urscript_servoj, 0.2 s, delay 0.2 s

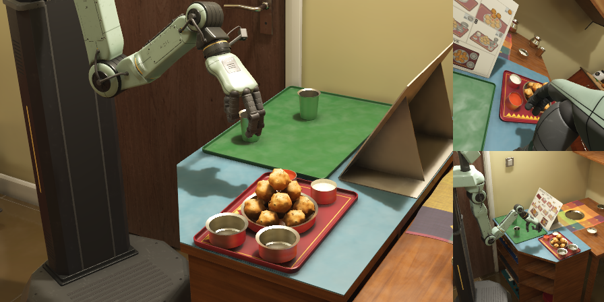R joints -24 2 128 -18 -96 23, 514 145 136, 1 0 -100, 99 -11 1, 77, tips 19 9 149, 31 105 150, 8 104 150, -13 48 80. Torso joints 648. Camera 1797 -844 861, -72 53 -44, 60 80 -3
servoj([-0.4254, 0.0317, 2.2288, -0.3194, -1.6745, 0.4050])
rq_move(85)
set_thumb([0.019, 0.009, 0.149])
set_index([0.031, 0.105, 0.150])
set_middle([0.008, 0.104, 0.150])
set_ring([-0.013, 0.048, 0.080])
set_torso([0.648])

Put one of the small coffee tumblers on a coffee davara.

servoj([-0.6844, -0.0268, 2.2970, -0.4126, -1.7429, 0.5426])
set_ring([-0.013, 0.049, 0.079])
